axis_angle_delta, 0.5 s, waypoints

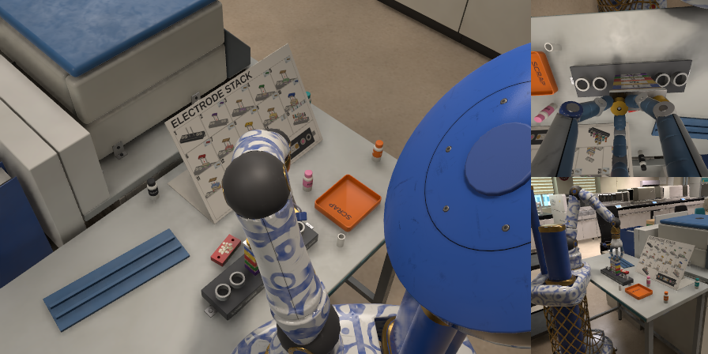R 99 -319 1006, 0 0 -100, 99 13 0, 21, tips 0 -19 146, 17 8 147, -15 9 146. Base. Camera 173 466 2111, -5 -64 -77, -100 8 0

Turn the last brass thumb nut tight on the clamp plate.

position: -0.1 0.0 0.0; rotation: 0.00 0.00 -1.00 63.5; gripper: 0.6; thumb: 0.0 0.8 -0.3; index: -1.2 -0.5 -0.5; middle: 0.9 -0.7 -0.5
base: 0.0 0.0 0.0
